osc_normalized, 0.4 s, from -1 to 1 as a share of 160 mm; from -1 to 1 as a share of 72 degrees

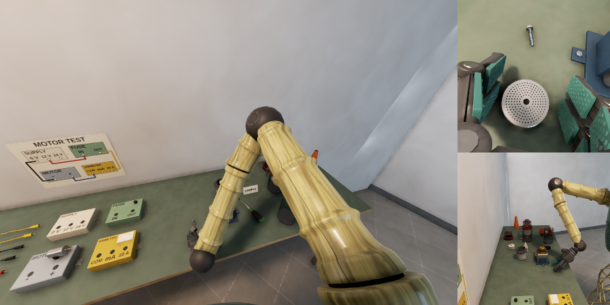R 539 109 879, 70 18 -69, 24 -97 -1, 71. Base. Camera 140 -7 1618, 83 -5 -56, -6 -100 0

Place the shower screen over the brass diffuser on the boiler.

[0.005, 0.001, -0.001, 0.000, 0.000, 0.000, 0.44, 0.000, 0.000, 0.000]
